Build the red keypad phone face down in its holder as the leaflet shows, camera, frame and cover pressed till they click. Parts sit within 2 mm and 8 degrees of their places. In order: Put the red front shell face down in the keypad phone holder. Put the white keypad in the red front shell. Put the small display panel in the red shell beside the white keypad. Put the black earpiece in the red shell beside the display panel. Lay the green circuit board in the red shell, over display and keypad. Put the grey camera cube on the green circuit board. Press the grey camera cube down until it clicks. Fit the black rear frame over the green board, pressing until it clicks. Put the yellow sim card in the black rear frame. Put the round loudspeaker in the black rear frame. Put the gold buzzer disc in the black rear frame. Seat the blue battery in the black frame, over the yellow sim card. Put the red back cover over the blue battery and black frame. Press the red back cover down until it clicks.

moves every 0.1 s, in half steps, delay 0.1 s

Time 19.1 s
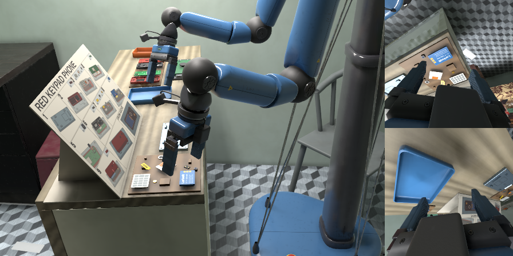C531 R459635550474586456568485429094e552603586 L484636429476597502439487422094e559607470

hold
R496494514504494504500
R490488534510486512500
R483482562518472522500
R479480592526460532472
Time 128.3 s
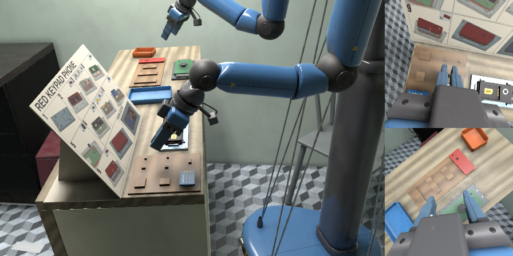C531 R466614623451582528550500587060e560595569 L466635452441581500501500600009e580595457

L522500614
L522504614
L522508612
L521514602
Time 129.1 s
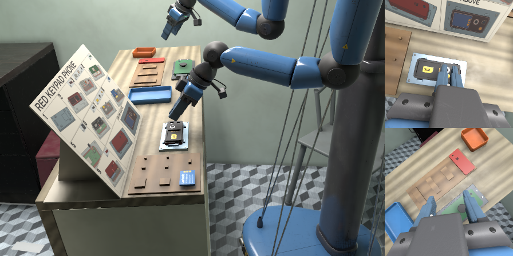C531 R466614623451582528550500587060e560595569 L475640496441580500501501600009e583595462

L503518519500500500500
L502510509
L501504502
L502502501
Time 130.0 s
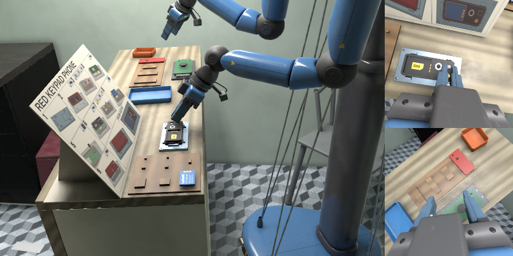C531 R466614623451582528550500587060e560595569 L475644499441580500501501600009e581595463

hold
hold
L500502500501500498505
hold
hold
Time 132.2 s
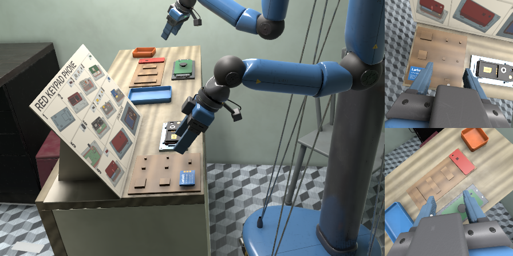C531 R466614623451582528550500587060e560595569 L481636448442582501501499600066e594595459

L507520431
L506524450
L503522466
L502518480
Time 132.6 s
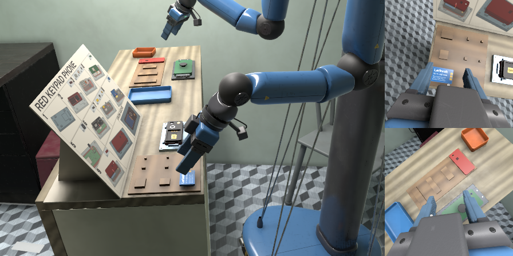C531 R466614623451582528550500587060e560595569 L483640434442582501501500600066e593595460

L500510492
L501504498
hold
hold
L502508501
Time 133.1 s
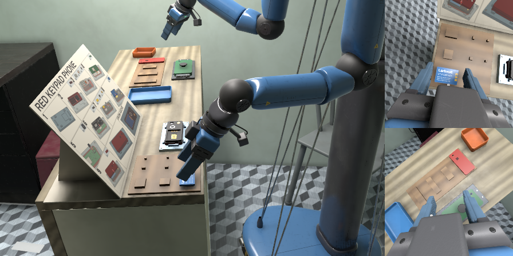C531 R466614623451582528550500587060e560595569 L483642432442582500500500600066e592595459

L502516501
L500520500
L500518500
L500514500
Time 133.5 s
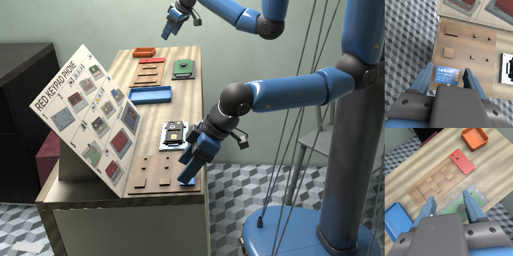C531 R466614623451582528550500587060e560595569 L483645432442582500500500600066e592595459

L500512500500500500497
L500506500500500500496
hold
hold
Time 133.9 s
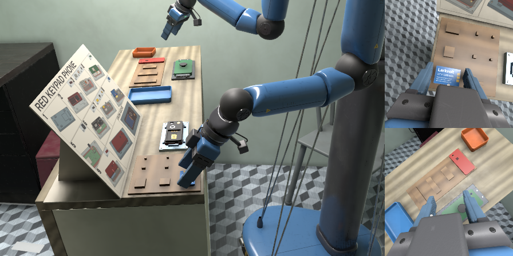C531 R466614623451582528550500587060e560595569 L483648432442582500500500600066e592595459

hold
L500498500500500500497
hold
L500500500500500500497
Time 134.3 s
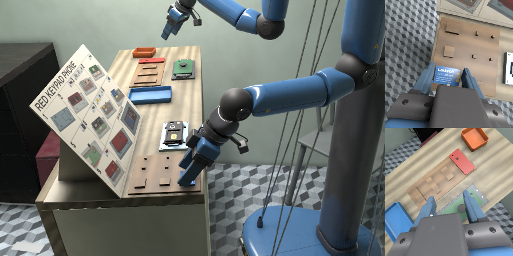C531 R466614623451582528550500587060e560595569 L483648432442582500500500600059e592595459

hold
L500500500500500500497
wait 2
L500498500
L500490500
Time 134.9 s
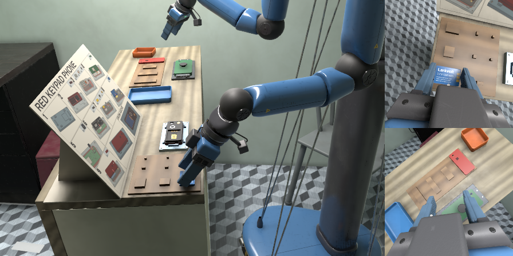C531 R466614623451582528550500587060e560595569 L483648432442582500500500600055e592595459

L501480502
L498464514
L493452533
L485458568
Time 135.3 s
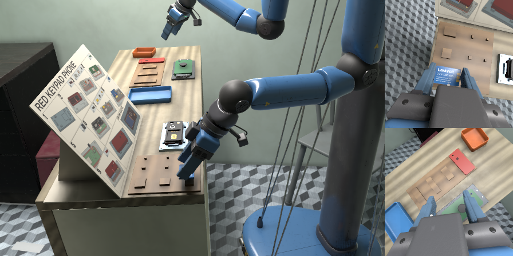C531 R466614623451582528550500587060e560595569 L483642435442582500500500600055e593595459

L478472602
L473486619
L472496621
L476506614
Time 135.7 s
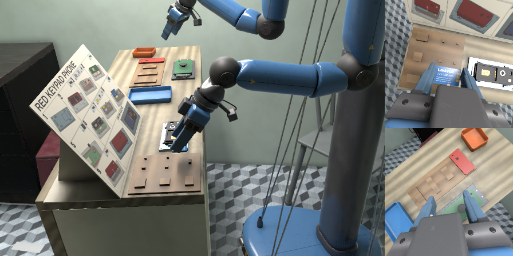C531 R466614623451582528550500587060e560595569 L478637457442582500500500600055e592595459

L480512602
L483518582
L486522565
L490522543
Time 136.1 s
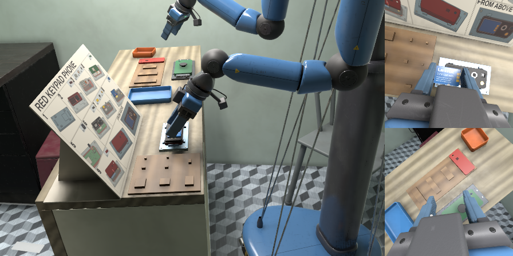C531 R466614623451582528550500587060e560595569 L474639476442582500500500600055e586595459

L495518524
L499512510
L499506502
L500502500
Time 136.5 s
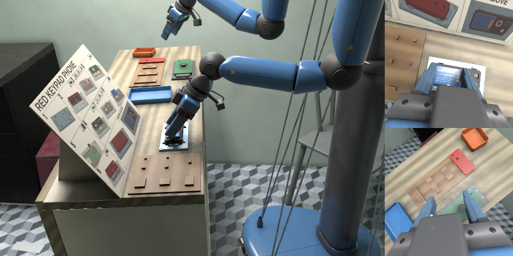C531 R466614623451582528550500587060e560595569 L472644482442582500500500600055e583595460

hold
hold
L500504500
L500508500
L500506500
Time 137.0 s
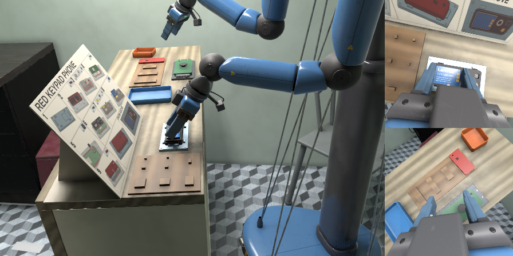C531 R466614623451582528550500587060e560595569 L472644482442582500500500600055e583595460

hold
hold
L500500500500500500506
hold
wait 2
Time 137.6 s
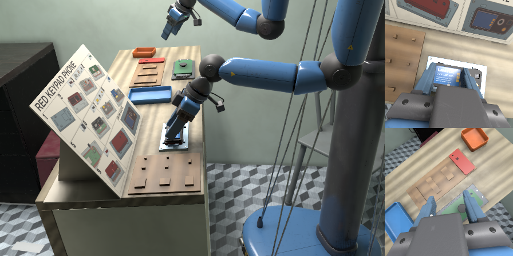C531 R466614623451582528550500587060e560595569 L472645482442582500500500600055e583595460

hold
hold
L500498500
L500494500
L500492500
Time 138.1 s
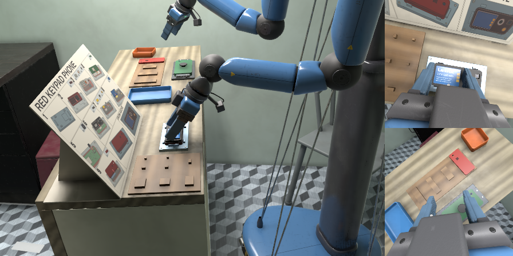C531 R466614623451582528550500587060e560595569 L472645482442582500500500600061e583595460

L500490500
hold
L502496501
hold
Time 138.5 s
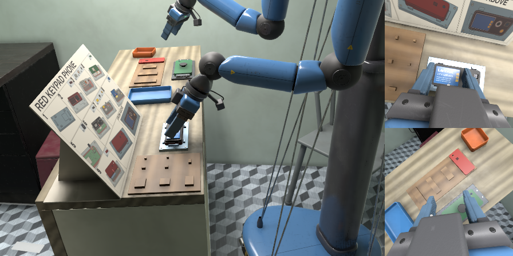C531 R466614623451582528550500587060e560595569 L472643482442582500500500600061e583595460

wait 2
L501500498500500500469
hold
L500500500
hold
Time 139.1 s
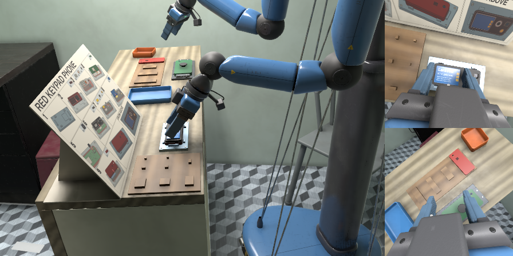C531 R466614623451582528550500587060e560595569 L473643482442582500500500600061e583595460

hold
hold
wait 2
L500500500
L500504500
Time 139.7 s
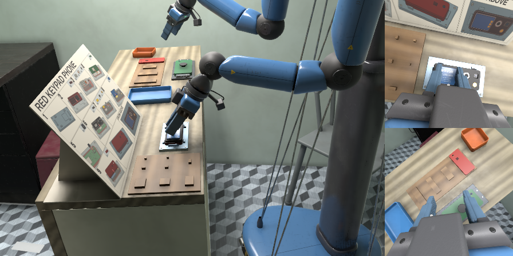C531 R466614623451582528550500587060e560595569 L472643482442582500500500600030e583595460

L500508500
L500508500
L500506500
L500506500
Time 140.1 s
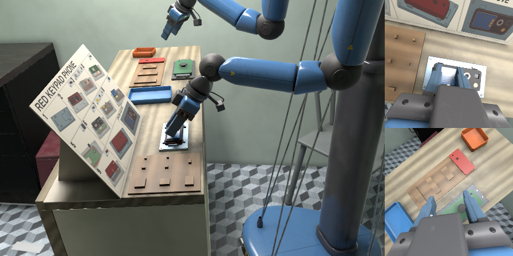C531 R466614623451582528550500587060e560595569 L472645482442582500500500600030e583595460

L500508500
L500510500
L500510500
L500510500
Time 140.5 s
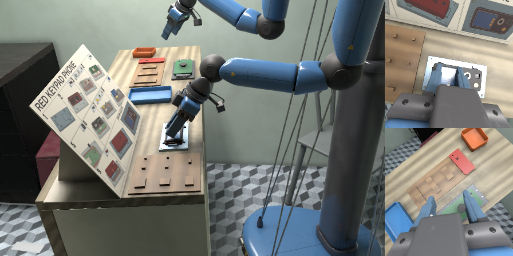C531 R466614623451582528550500587060e560595569 L473645482442581500500500600030e583595460

hold
L500510500
L500508500
L500502500
L500498500
L500494500
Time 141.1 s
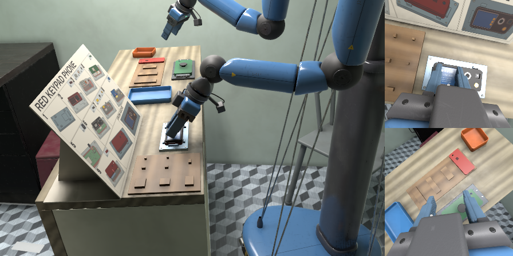C531 R466614623451582528550500587060e560595569 L473645482442581500500500600030e583595460

L500488500
L500484500
L501484498
hold
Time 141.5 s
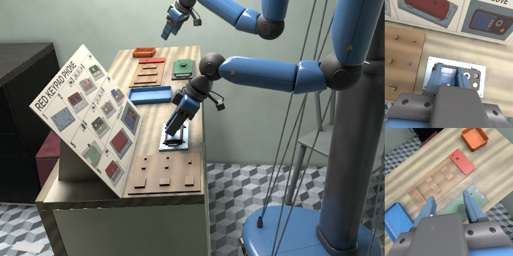C531 R466614623451582528550500587060e559595569 L472643482442582500500500600030e583595460

hold
hold
hold
R490506512500496500500 L502480499
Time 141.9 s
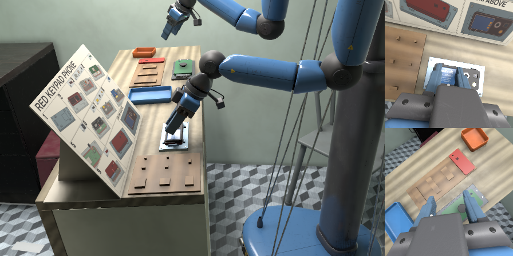C531 R466614623451582528550500587060e560595569 L472642482442582500500500600030e583595460

R480514526500492500500 L503458497500498500500
R467524543499488498500 L505434489500494500500
R456534554497480495506 L506414479500488500500
R444542565497474495500 L514408456499484498500
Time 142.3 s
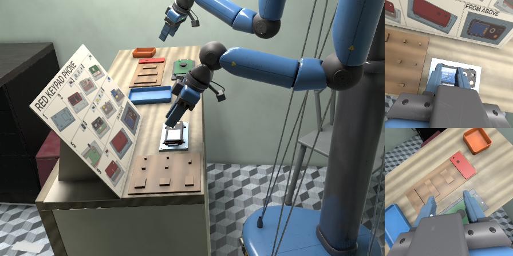C531 R462617628450583525545500589060e555594572 L473634481442582499498500600030e584595460

R441548569499468496500 L525414434499480498500
R442552567499466496500 L535438414500478500500
R447554564500468494500 L541460397500476500500
R455552556500472494500 L546480388500474500500
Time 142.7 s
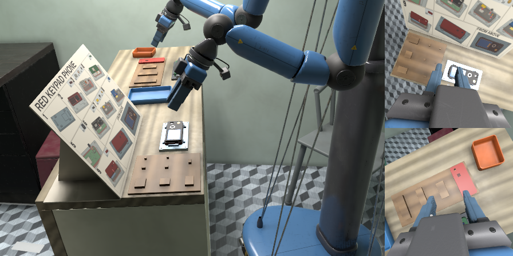C531 R449628642449585512524500597060e541589585 L478616468443582491484500599030e586595459

R462552547499476496500 L547492384500474500500
R469546535499480496500 L547500384498474499500
R478540527501486498500 L545502384498472499500
R484530518501492498500 L545500384500470500500
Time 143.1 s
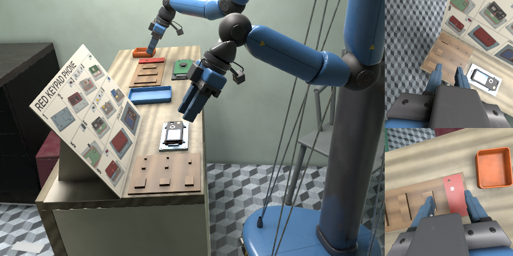C531 R441638652451587503507501600066e528578599 L487613446446582482468499595030e594595459

R490520512501496498500 L547500384500470500500
R495508505 L547500384498472501500
L547502384498472499500
R500500500 L549502383498472499500
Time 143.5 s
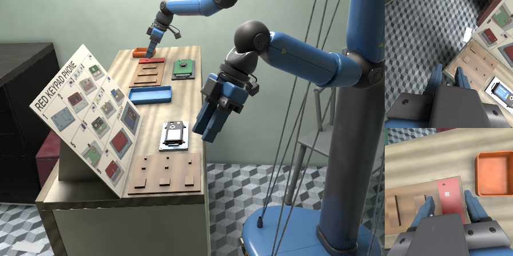C531 R438644656452588500501501600066e524573604 L498613418451582470447499585030e597595461

L547502384498472499500
L546500386500474500500
L546500386500476500500
L543502392498478499500
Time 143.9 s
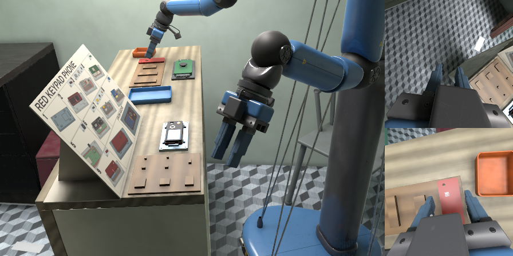C531 R438644656452588500501501600066e524573604 L509613393458582461431499573030e593595461

L540502401498480499500
L534500416498484499500
L530500430498488499500
L523500446500492500500
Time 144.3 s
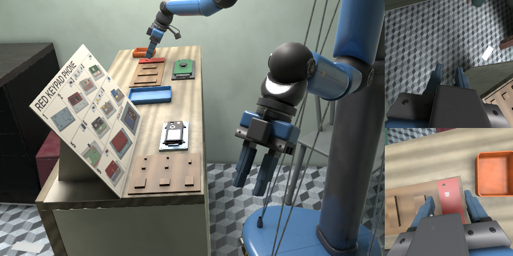C531 R438644656452588500501500600066e524573604 L517613372464582455422499562030e587595455

L515498463500494500500
L508498479
hold
hold
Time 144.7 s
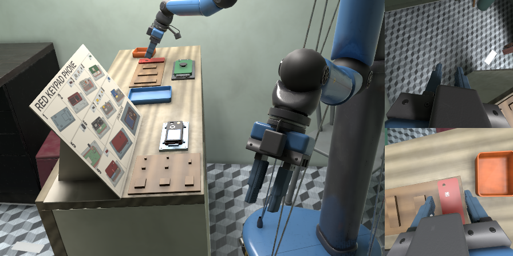C531 R438644656452588500501500600066e524573604 L521613364466582454419500559030e584595451

hold
hold
R500508500
R502516501
R502518501
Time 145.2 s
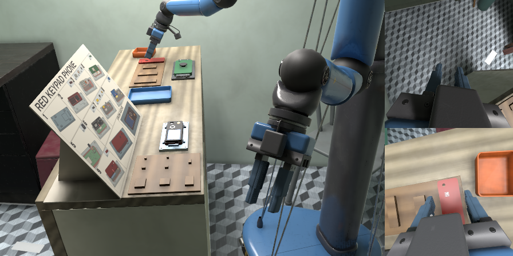C531 R438645656452588500501501600066e523573604 L521613364466582454419500559030e584595451

R500518500
R500514500
R500510500500498500497
R500506500
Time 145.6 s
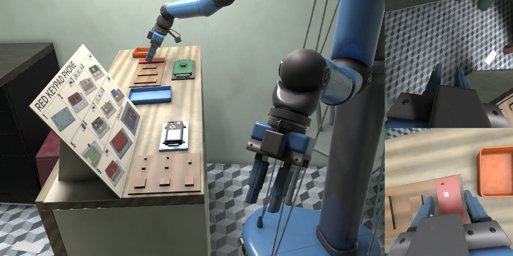C531 R438649656452588500501501600066e522572605 L521613364466582454419500559030e584595451

hold
R500498500502500501497
hold
R502500501500500500497
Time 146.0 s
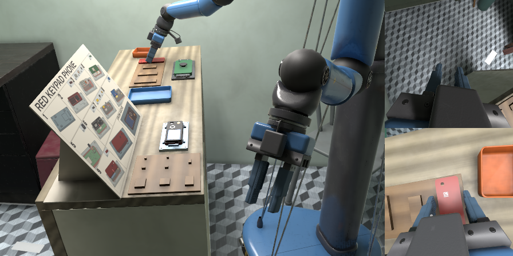C531 R438649656452588500500500600061e522571605 L521613364466582454419500559030e584595451

L500500500
R500500500500500500497
hold
R500500500500500500497
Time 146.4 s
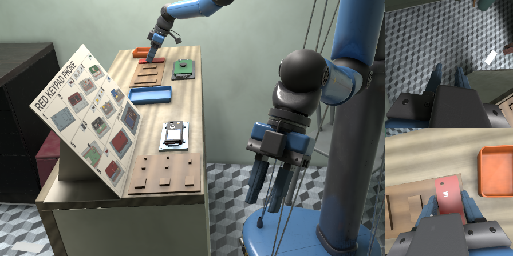C531 R438649656452588500500500600055e522571605 L521613364466582454419500559030e584595451

hold
R500500500500500500497
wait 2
R500498500
R500490500
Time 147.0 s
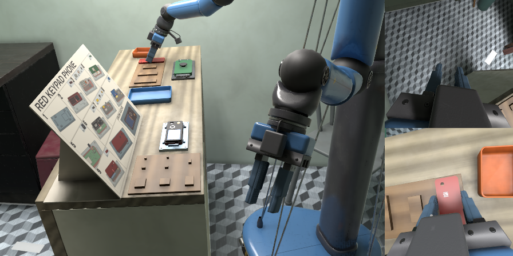C531 R438649656452588500500500600052e522571605 L521613364466582454419500559030e584595451

R501480496500502500500
R504464487
R507454469500504500500
R513458437500512500500
